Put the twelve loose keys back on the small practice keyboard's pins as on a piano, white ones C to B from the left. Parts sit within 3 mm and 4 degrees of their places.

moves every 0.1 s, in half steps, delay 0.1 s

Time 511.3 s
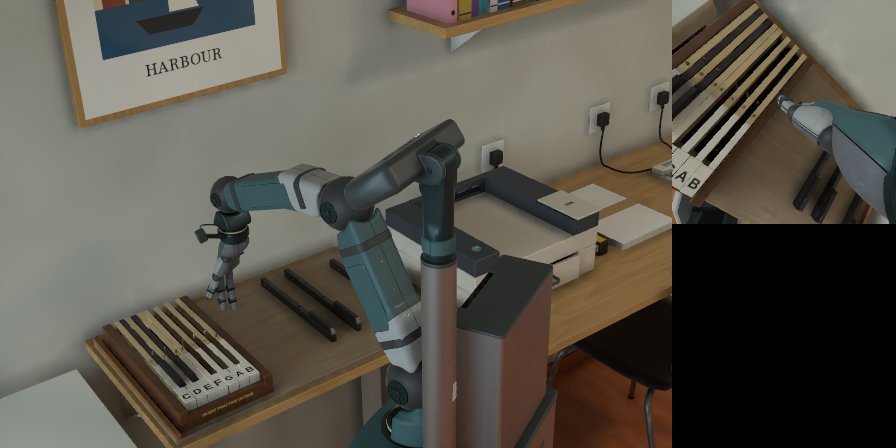C527 R437770691531580449458560568016t561593584i531621615m506628623e494689637

R578504566500500500500
R578504568
R578504566i500503498
R572508562
R565512555
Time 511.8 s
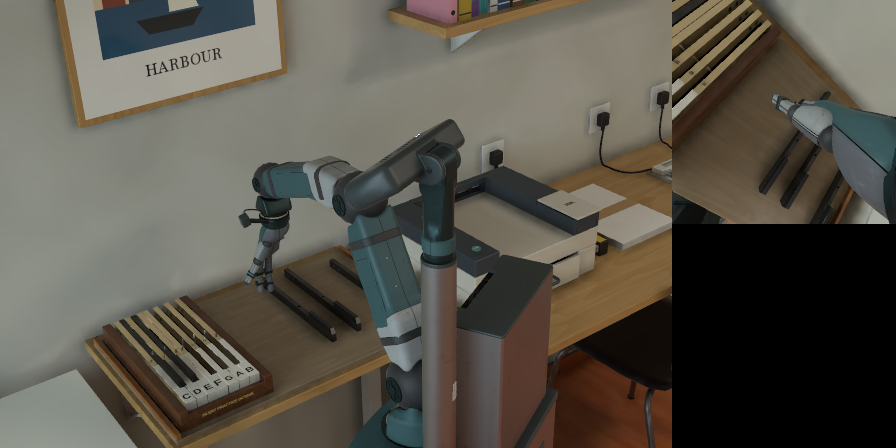C527 R457771708531580449458560568031t569588587i532630609m506639615e500689642

R552518545
R535522530
R519524514
R506518505
R500508502
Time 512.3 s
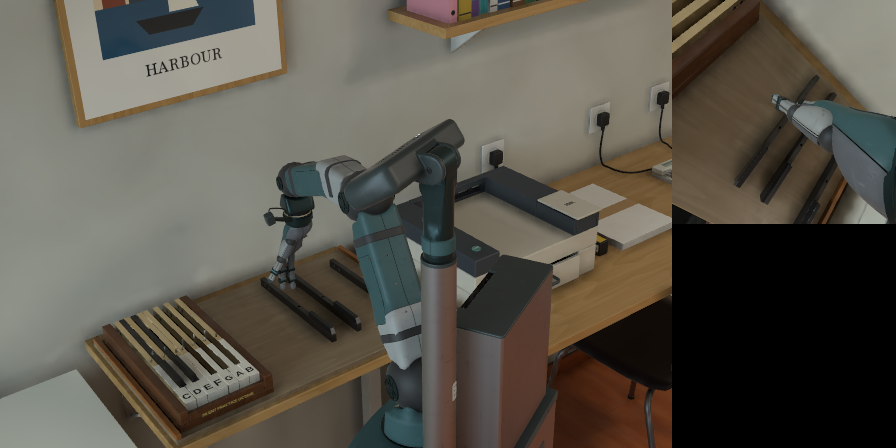C527 R467776716531580449458560568032t569588587i532630609m506639615e503691648

hold
R500500500
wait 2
R500514500
R498530500
R498540500
R500538500
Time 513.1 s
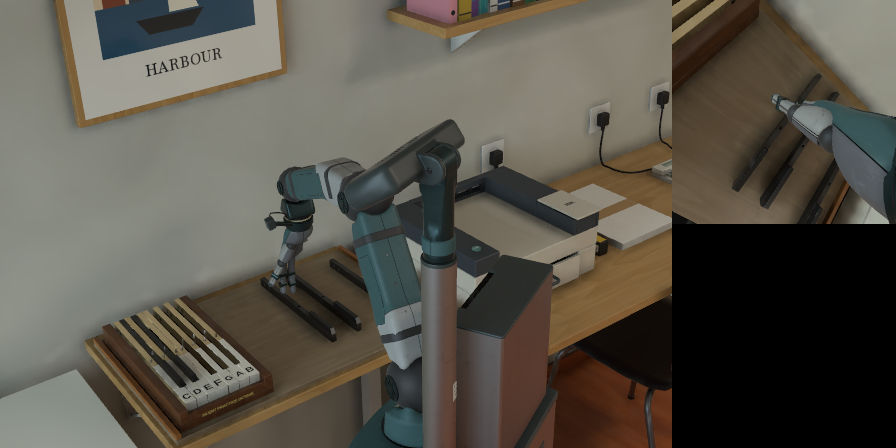C527 R467779716531580449458560568032t569588587i532630609m506639615e502692649

R500528498
R500520498
R500512500
hold
hold
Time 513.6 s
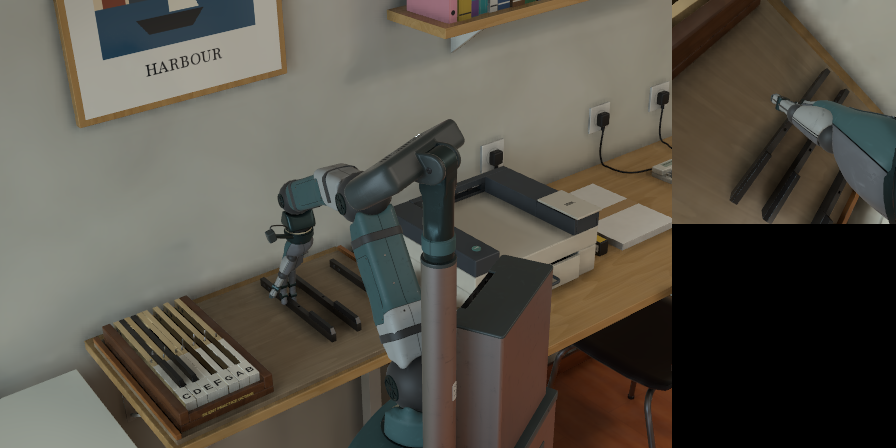C527 R467786716531580449458560568031t569588587i532630609m506639616e501693651

hold
Rt502497501
Rt510473514i497500500m499500499
Rt501435529i493500499m499499497
Rt471405528i491501497m498494494
Rt443406508i493500498m499493494
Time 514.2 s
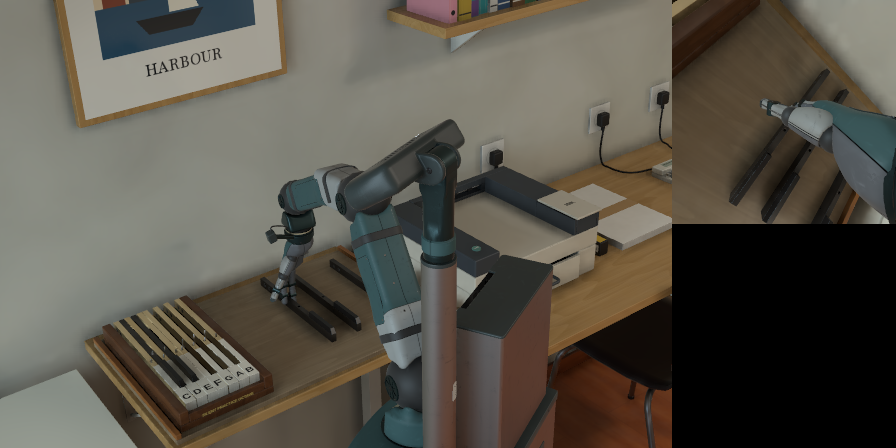C527 R467786716531580449458560569058t577561602i529630609m505638615e502693651

Rt449437493i496500499m501497495
Rt470468487i496500499m502500496
Rt491488492i495499500m503499498
Rt496496494m503498498
Rt496499496i494499500
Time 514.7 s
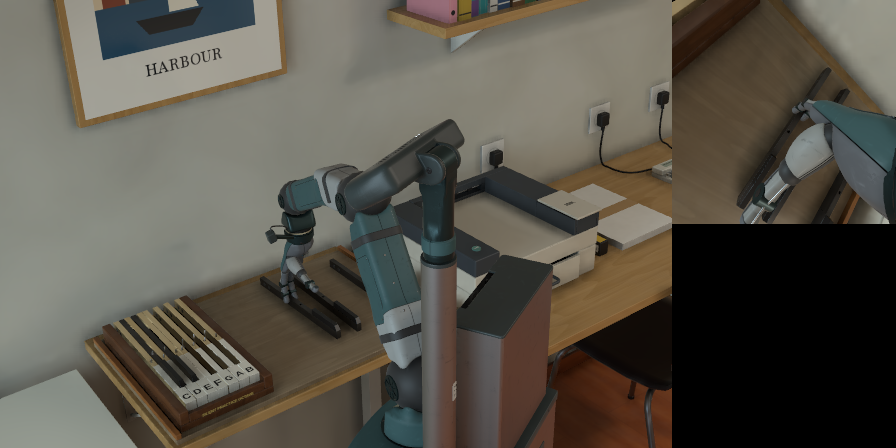C527 R467786716531580449458560568096t519465610i525630607m502632608e501694651

Rm504499500
Ri493499500
R500490500t499500500m505500500
R500470500m506499500
R498444498i493500500
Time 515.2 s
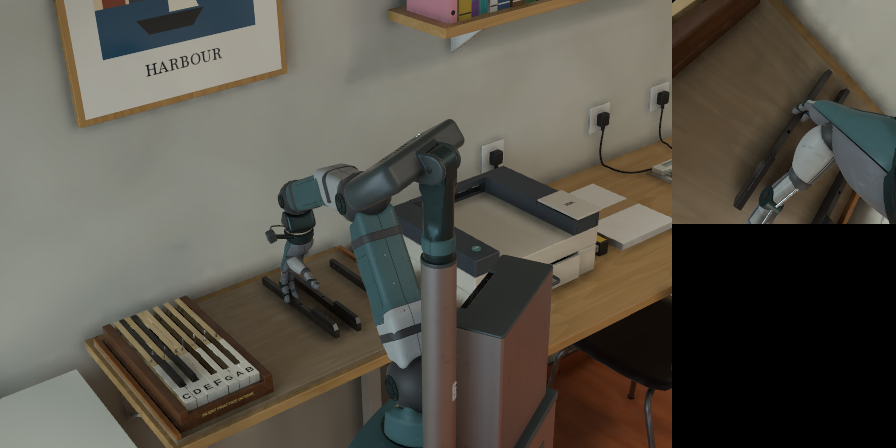C527 R467786716531580449458560568096t515464606i523630607m501630607e501693651

R494418495m507500501
R479412486i492499500
R453430465m508500501
R429456447i492499500
R416480439i491499500m509499500
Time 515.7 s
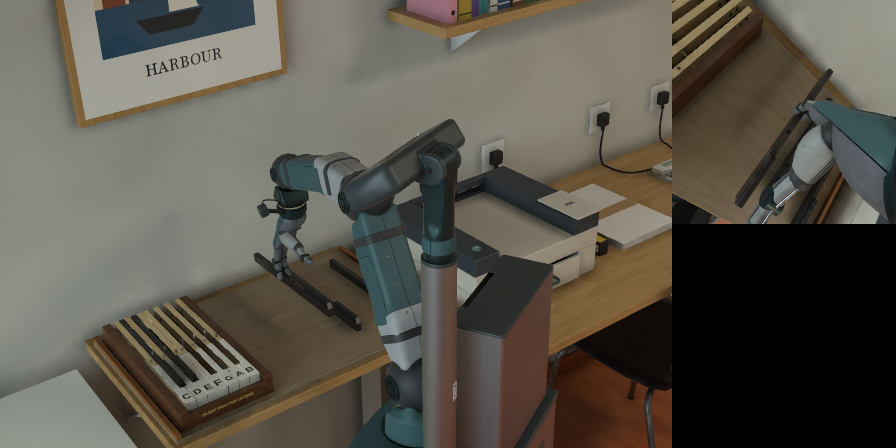C527 R463768713531580449458560568096t515464606i523630607m502631608e502690645

R414494437
R412500435m510499500
R412500433
R412500435i490499499m511499500
R412502435
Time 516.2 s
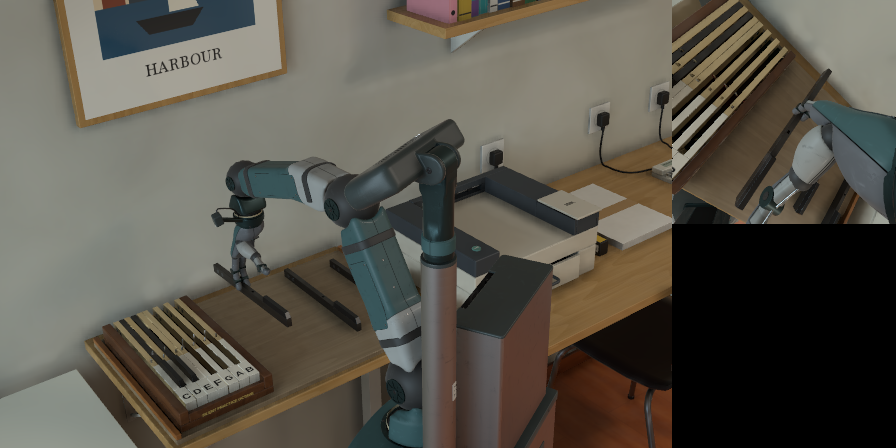C527 R440766697532580449458560568096t515464606i523630607m502630608e495689639

R410500435
R412500435i489499500m511499501
R416500437m512499501
R421502442i488499500
R435506451m513498500
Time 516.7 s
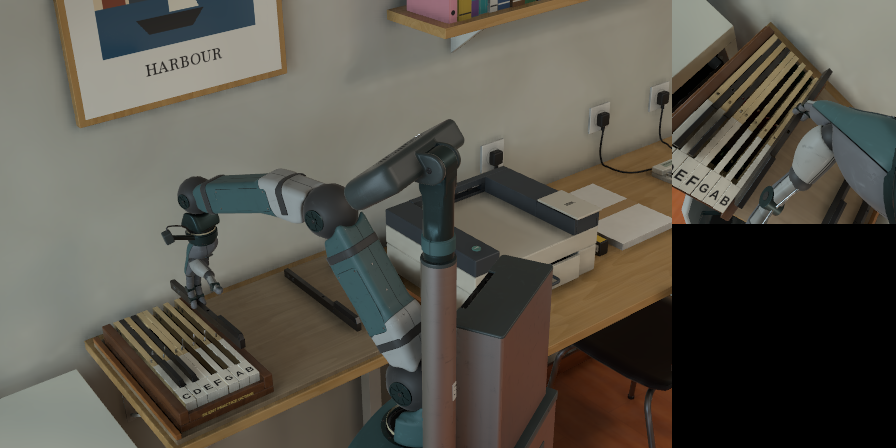C527 R418766681532580449458560568096t515464606i523630607m502631608e486692636

R451512465
R472518479i487499499
R487518491
Rm514498499
hold
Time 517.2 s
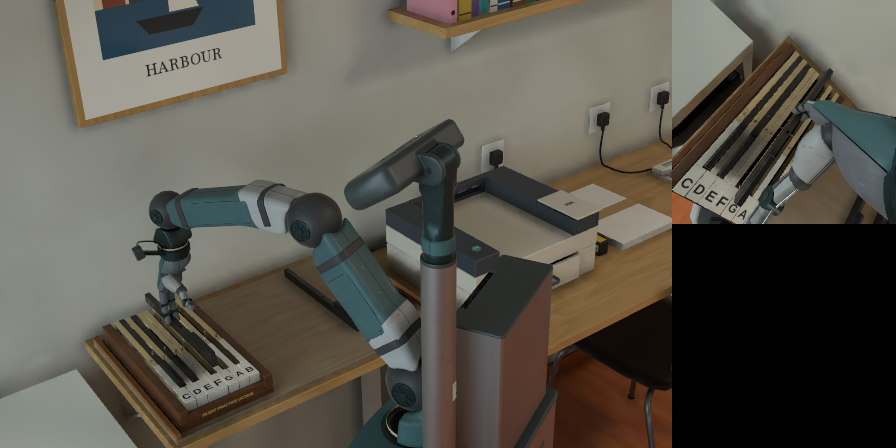C527 R406769673532580449458560568096t515464606i523630608m502630608e479696635

Ri486499498
Rm515498500
hold
Ri485498499
R502502500502500502500
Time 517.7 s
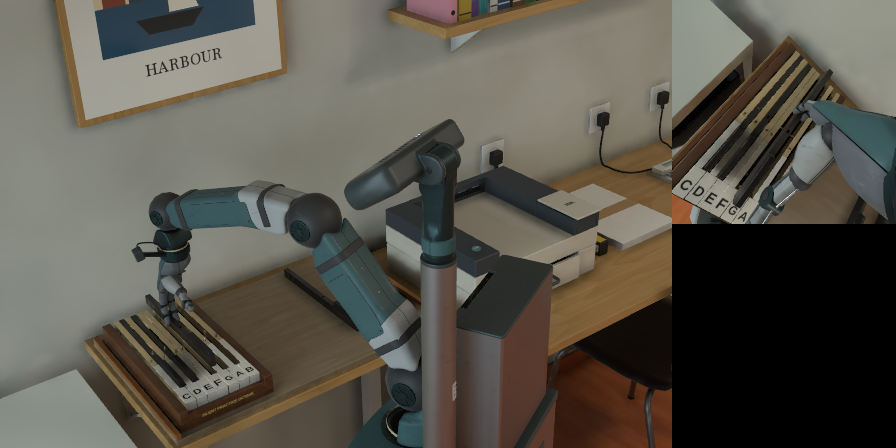C527 R406769673531580449458560568096t515464606i523630607m503630608e479696635

R504506502503500506500m516498500
R504508502505498507500i484498499
R502508500
R500506500502500502500m517498500
R500506500i483498499
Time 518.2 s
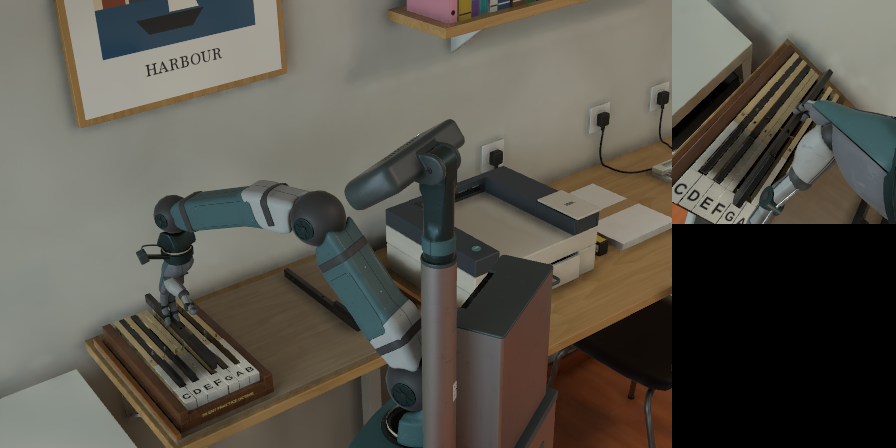C527 R407771673529582451456557569096t515464606i523630607m503630608e481694634

R500508502m517497500
R500510500
R500510500i482497499m518497500
R500508500
R500506500
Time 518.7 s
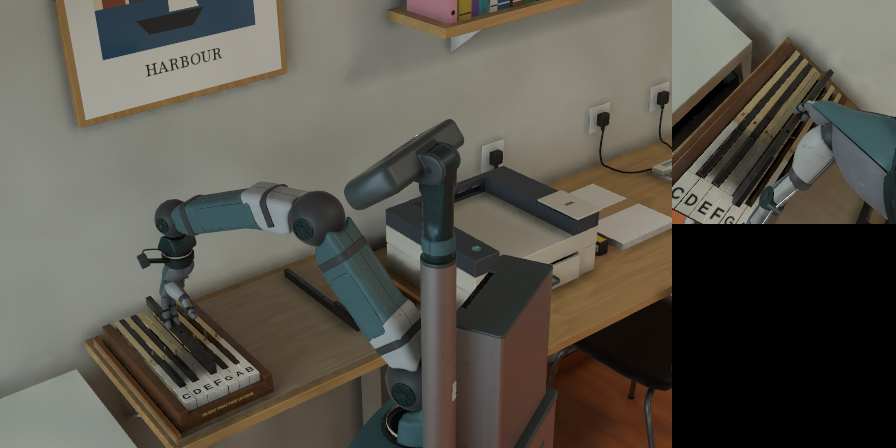C527 R407773673528582451456557569096t515464606i523630607m503630608e481694634

R500504500i481497498m519497500
hold
hold
Ri480498498
R500502502m520498499
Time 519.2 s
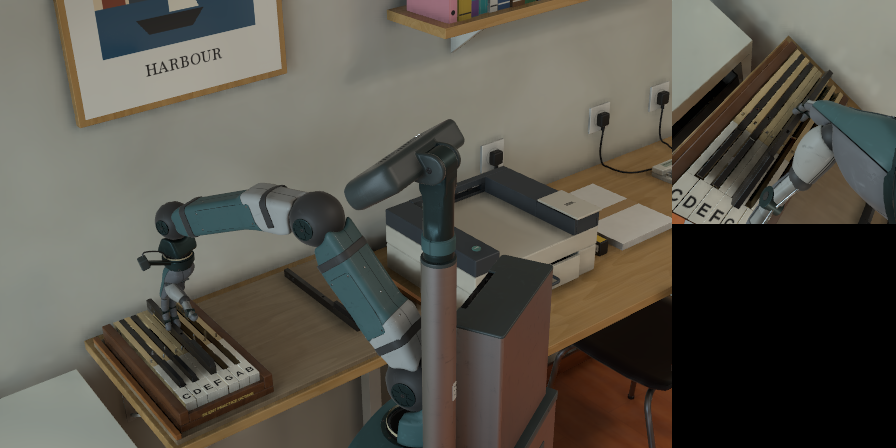C527 R407774673528582451456557569096t515464606i523629607m503630608e481694634

R500506502498500498500
R498510502i479497498
R498510504498500496500
R500508502m521497499
hold
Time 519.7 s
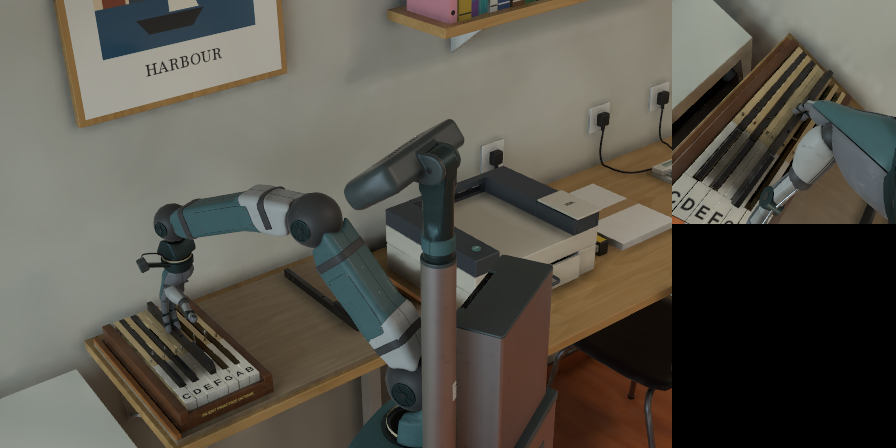C527 R406776673530581450457558569096t515464606i523630607m503630608e479696635

R502502500500500500500i478497498
Rm522497499
hold
R500500500t502501501i499500500m501500500
Rt521516510i501504497m501504500
Rt551550511i504508495m502513499
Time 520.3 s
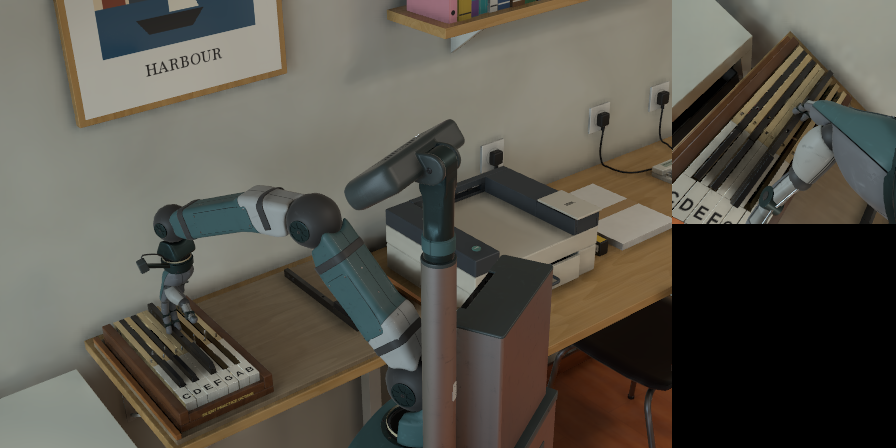C527 R406776673530581450457559569096t517464607i524630607m502630608e479696635

Rt559586495i505514489m503520495
Rt536600473i505513488m503524489
Rt508575470i507508492m503519489
Rt492538483m503512491
Rt489515495m503506493
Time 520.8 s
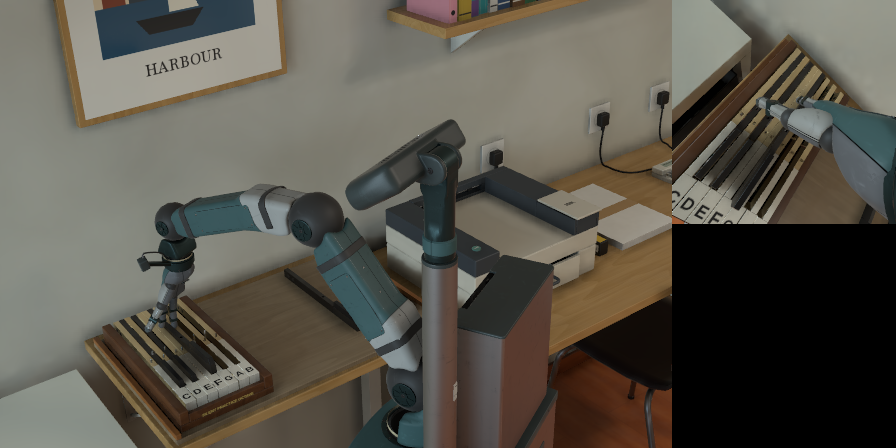C527 R406775674529582451456557569059t578576591i533646593m504653602e480695635

Rt492508497m503505493
R498500502m502504494
R500486502497500494500m502505493
R503476494m502505493
R505476472
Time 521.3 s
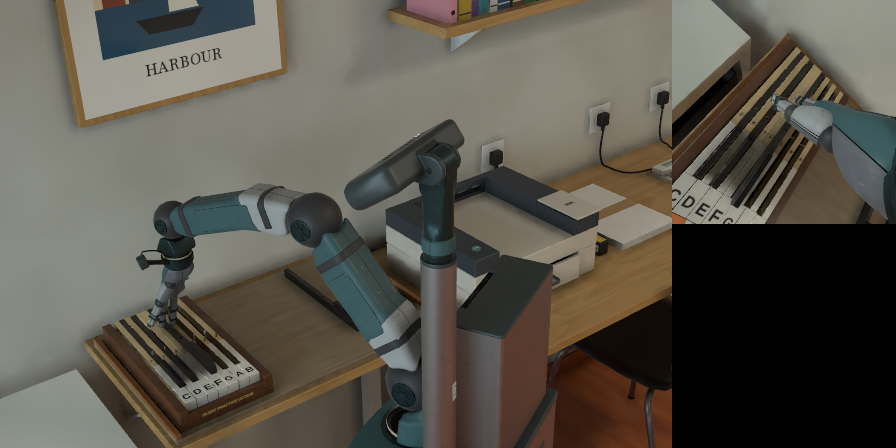C527 R407774674530581449458559569050t569587587i534645594m506658596e480696635

R506488458498498498500m500499502
R505510466m499497504
R504524482
R505524492
R504516496
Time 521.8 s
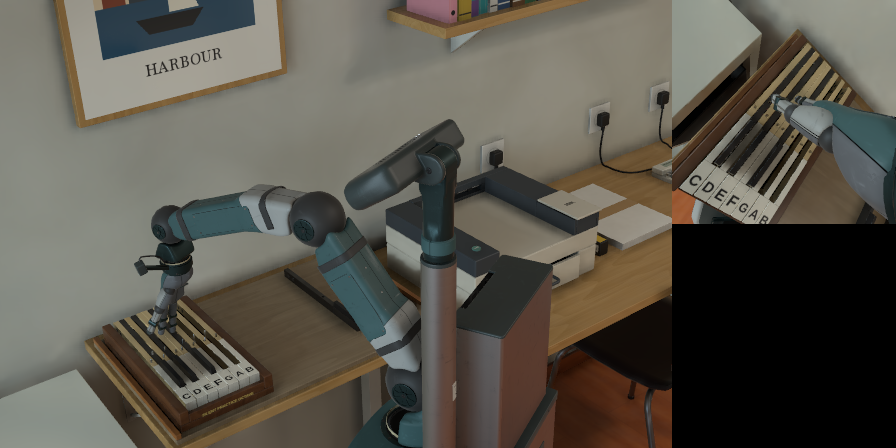C527 R408774667532580449458560568049t569587586i534645594m506657597e481694632

R504510498
hold
Rm499499502
Rm499498503
R502498502i499492508m499489513
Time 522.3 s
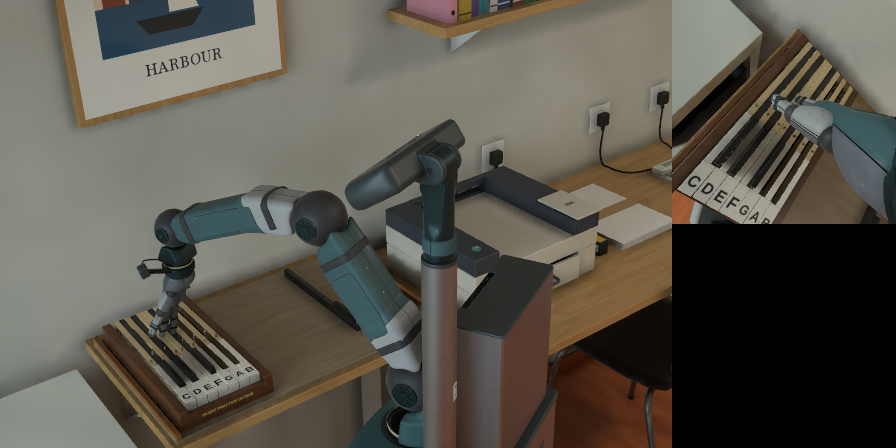C527 R408775666531581450457559568049t569587586i534645594m506658596e482693632

R504480502i498490511m500486515
R515466512
R539464532i499494504
R563474555i500497502m500494506
R578488566t500501500i501506494m500496504
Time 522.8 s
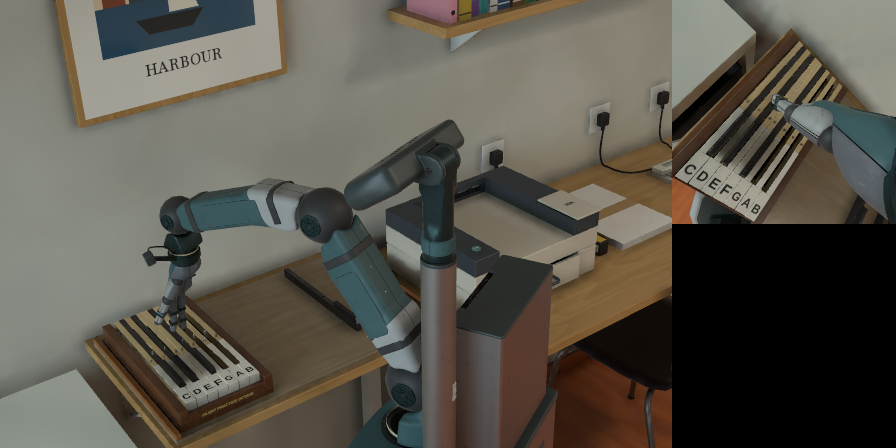C527 R414769671531580449458560568035t569587586i532630610m506644611e484692632

R582498569t498502499i500503497m500492506
R582504569500500500500t496503499i500498501m500488508
R584504569t496503499i499494503m500485509
R584504569t495503499i500497501m500484508
R583504571t502499501i501508493m500509494
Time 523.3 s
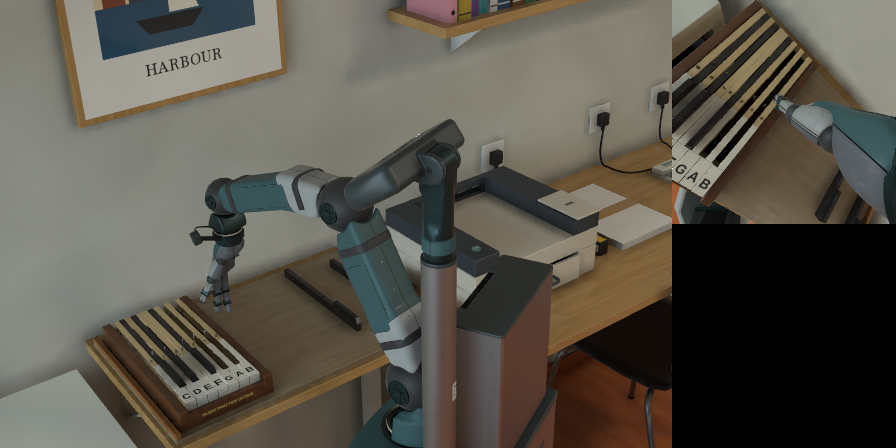C527 R435769688531580449458560568020t565590585i531624615m506628623e494689635

R581506571t504497501i501509493
R581506571i501508493
R582504569500500500500i501505495
R582504569
R584504569
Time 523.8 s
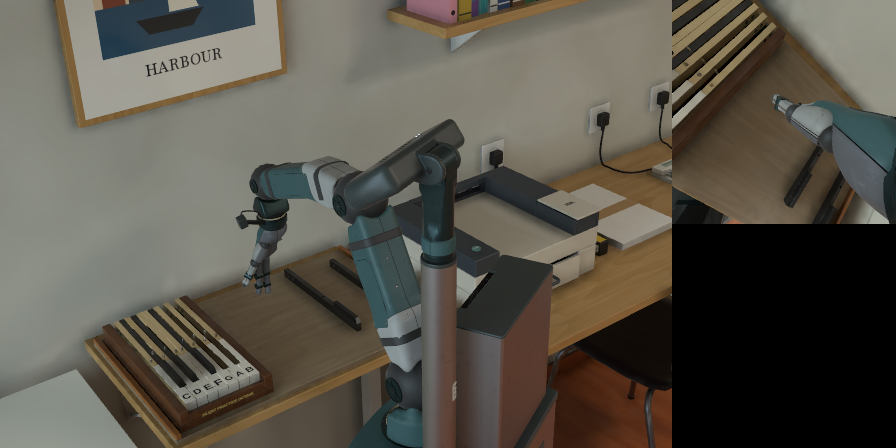C527 R456770705531580449458560568031t568588586i532629611m506639616e500689641

R582504569500500500500
R580506568
R572510562
R559518550
R543522534
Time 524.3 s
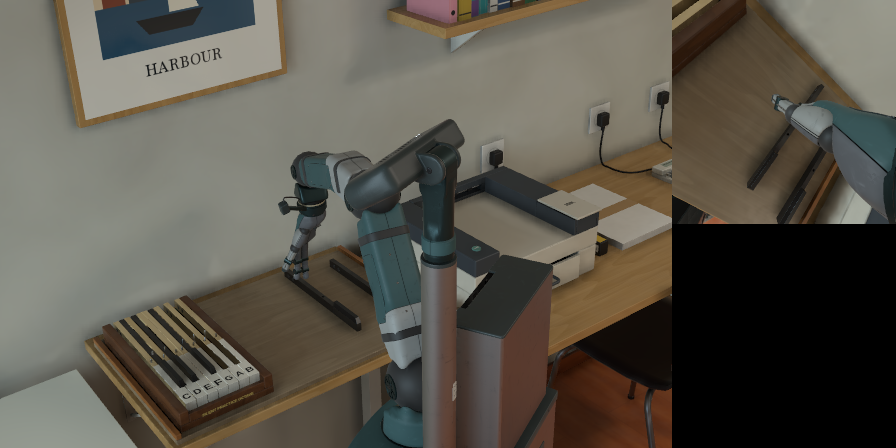C527 R476772722531580449459560568031t568588586i532630611m506639616e506692649

R522524518
R509520507
hold
R500504500
hold
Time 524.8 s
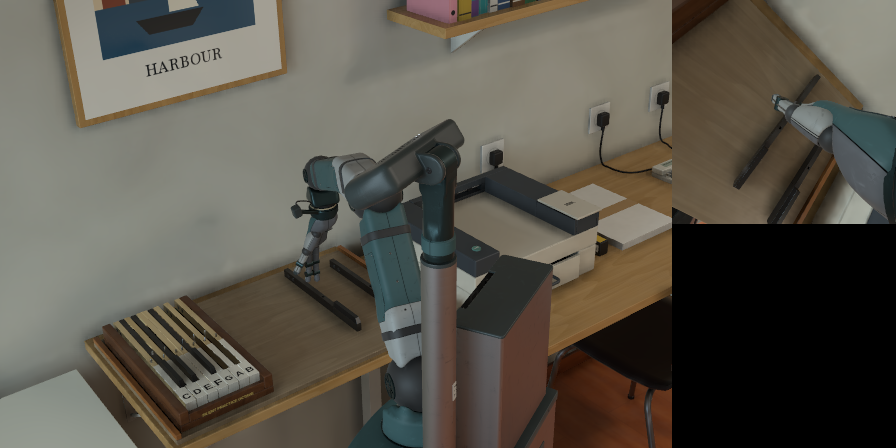C527 R481777725531580449458560568031t568588586i532630611m506639616e507694653

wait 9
R500514500
R498530500
R498538500
R500536500
R500528500
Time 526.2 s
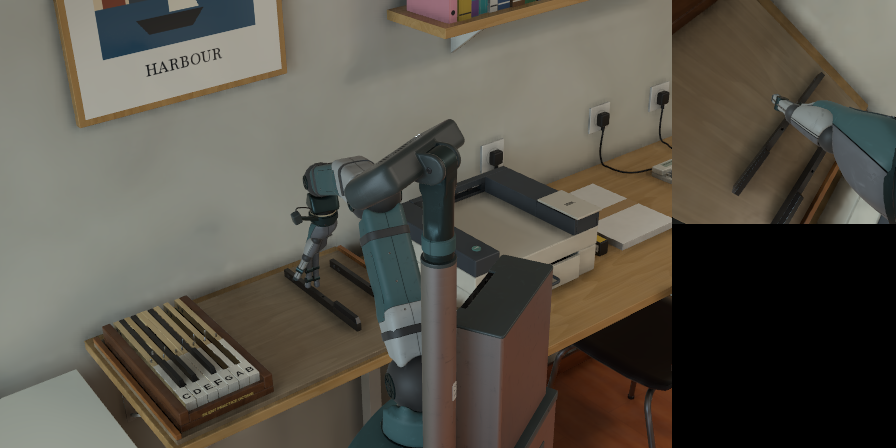C527 R481782725531580449458560568031t568588586i532630611m506639616e506694654

R500522500
hold
R500504500
Rm500501499
hold
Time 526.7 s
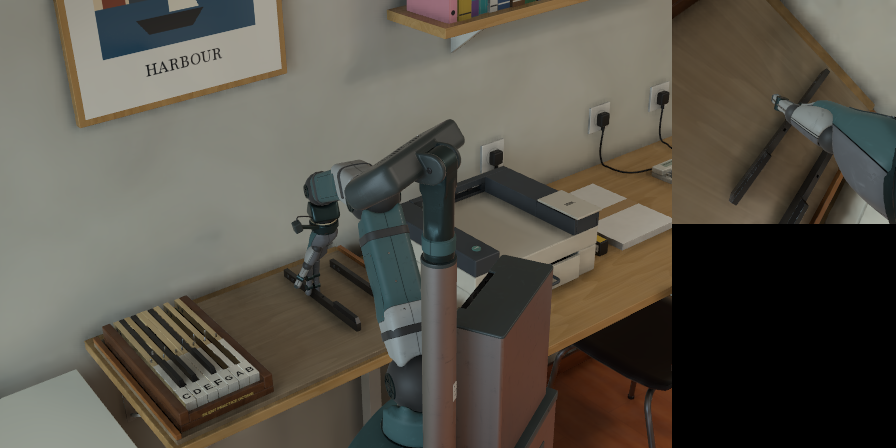C527 R481786725531580449458560569031t568588586i532630611m506639616e506695655

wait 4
Rt505493504i499504496
Rt511462519i496504496m499501498
Rt494424531i492503496m499495498
Rt459401522i494499498m499490497
Rt441417505i495500497m499490496
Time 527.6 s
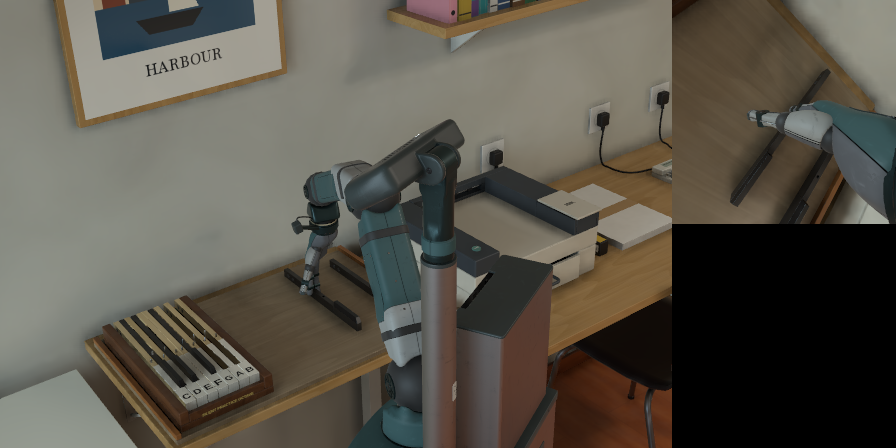C527 R481786725531580449458560568082t573535613i527630610m504635615e506695655

Rt454450491i496501496m501498494
Rt476475487i496501496m501502494
Ri495501498m502502496
Rt498495496i494499499m503501498
Ri494499500
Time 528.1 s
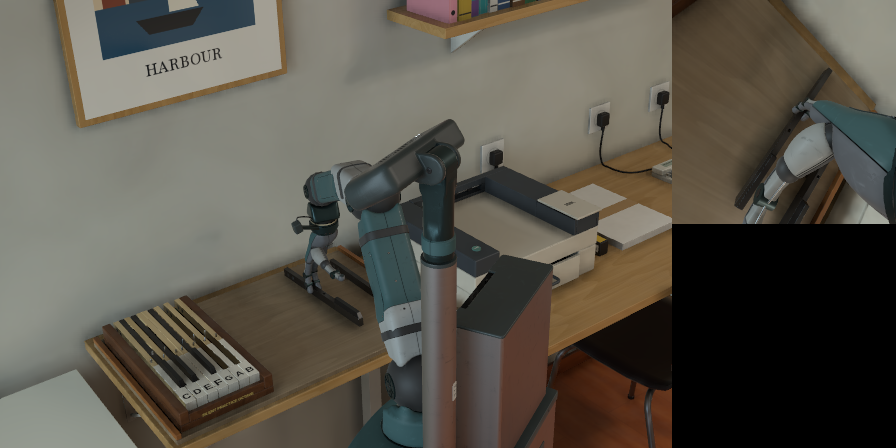C527 R481786725531580449458560568096t517464609i525631606m502631607e506695656

Rt499500498i494499500m504500500
Rt498500499i493499500m505500500
R500488500
R500466500i493499501
R498438498i493499501m506499501
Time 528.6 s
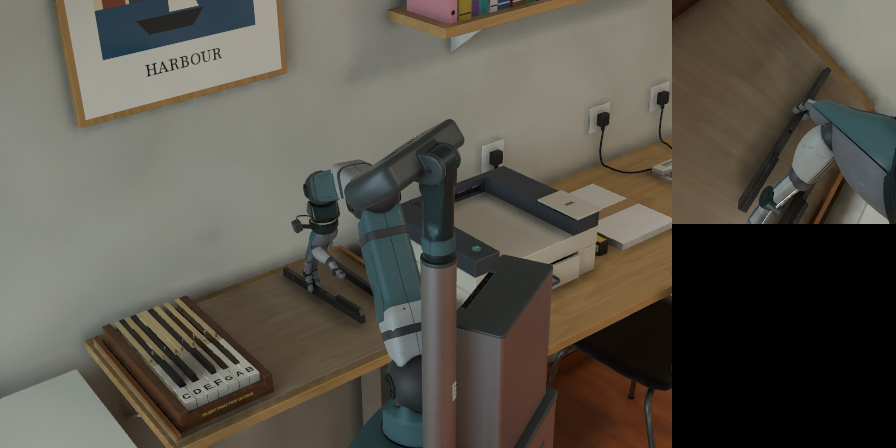C527 R481785725531580449458560568096t515464606i523630606m502631607e506695655

R494414495i492499501m507499501
R478414484
R449434463m508499501
R427462446i491498501
R416482437i491498500m509499500
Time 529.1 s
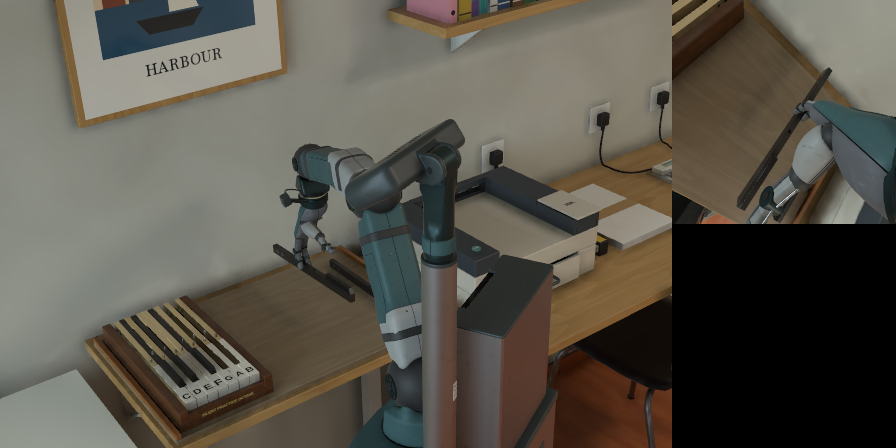C527 R474767720531580449458560568096t515464606i523630607m502631608e506691649

R414496437m509499500
R412500437m510499500
R412500437i490499500
R412500435m510500500
R412500435m511500500
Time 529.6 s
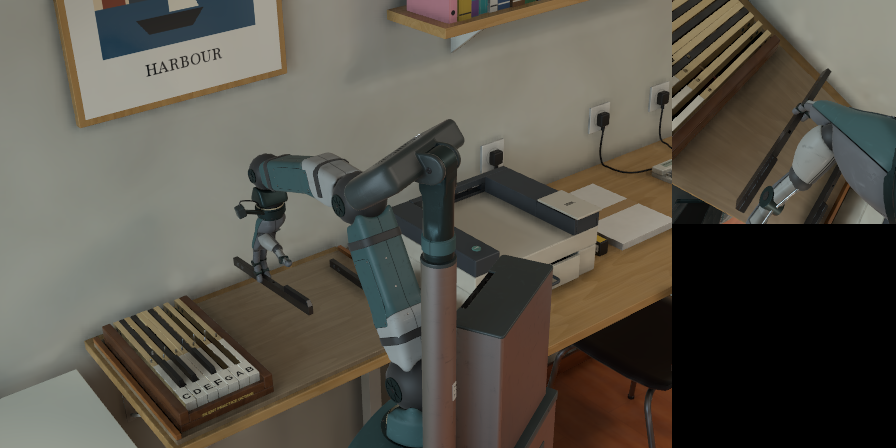C527 R451766704531580449458560568096t515464606i523629607m502630608e500689642

R412500435i489499499
R412500437m512499500
R412500437
R414500437i488499499
R418500437m513499500
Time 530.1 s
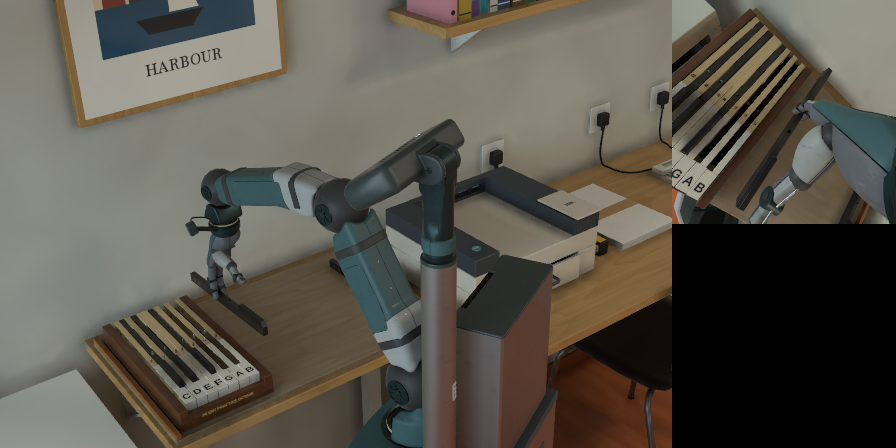C527 R428766688531580449458560568096t515464606i523630607m502630608e492690638

R425504444i487499499
R438508456m513499499
R455514469m514499499
R476518481
R491516493i486498500m514498500
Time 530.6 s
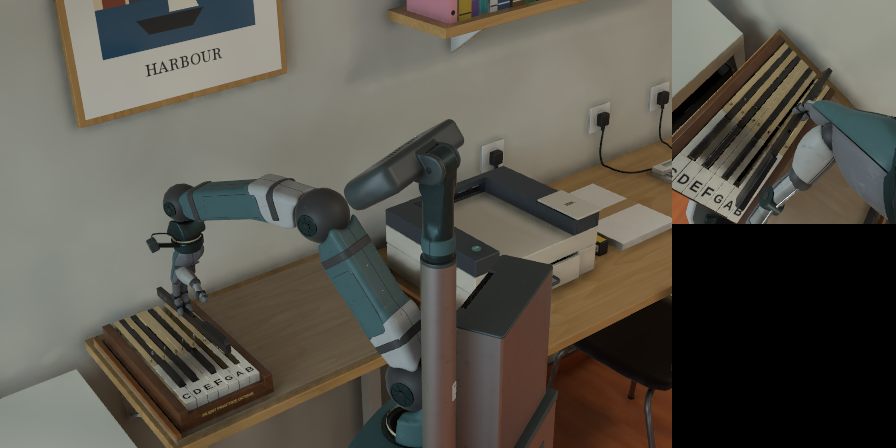C527 R412768677532580449458560568096t515464606i523630607m502631608e483694636

hold
Ri485498499m515498500
R502500500
Ri485498499
Rm516498500
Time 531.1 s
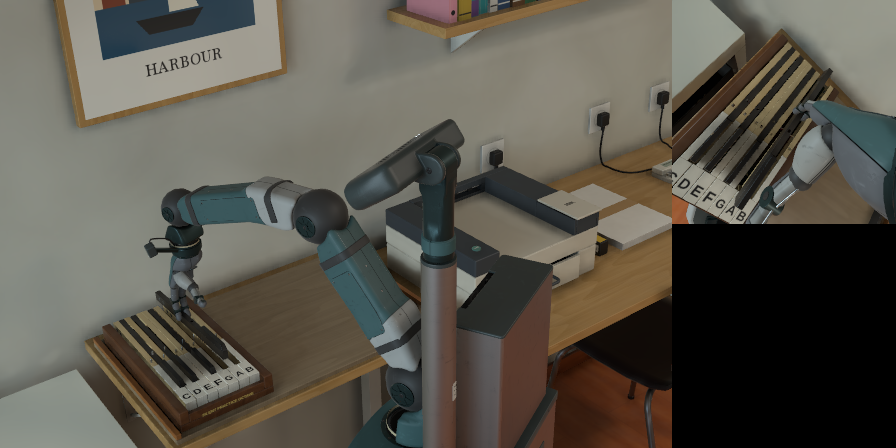C527 R412770677531580449458560568096t515464606i523630607m502630608e482694636

Ri484497499
R502502500502500504500
R504508498507500511500i483497499
R506510497507500511500m517498500
R504508496
R500508500502500502500i482498499
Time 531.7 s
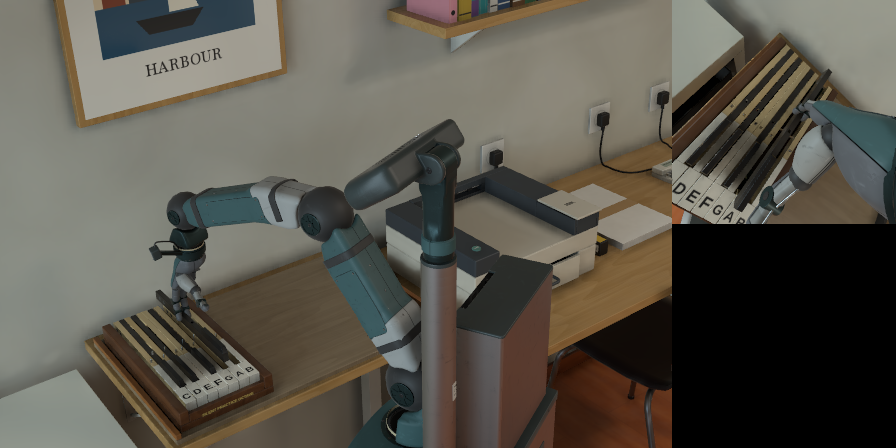C527 R412771676527583451456556570096t515464606i523629607m503630608e485692634

R500508502m518498500
R502506500
R500508500i481497499
R500510500m519498499
R500510500i481497498
